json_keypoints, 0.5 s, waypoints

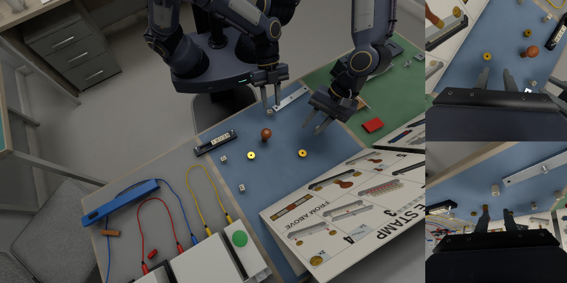R 372 114 82, 63 1 -78, 0 100 1, 32. L 496 200 98, 24 -40 -88, -72 -69 12, 32. Camera 734 -87 705, -40 -3 -92, 18 98 -12
{"right": {"points": [296.4, 112.5, 175.3, 371.7, 87.5, 81.6, 371.7, 139.6, 82.2]}, "left": {"points": [467.1, 248.0, 204.0, 477.2, 182.1, 100.8, 514.6, 217.9, 94.8]}}

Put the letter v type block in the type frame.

{"right": {"points": [293.5, 111.9, 125.0, 372.5, 90.4, 33.5, 369.6, 142.4, 33.6]}, "left": {"points": [467.1, 248.0, 204.0, 477.2, 182.1, 100.9, 514.6, 217.8, 94.8]}}
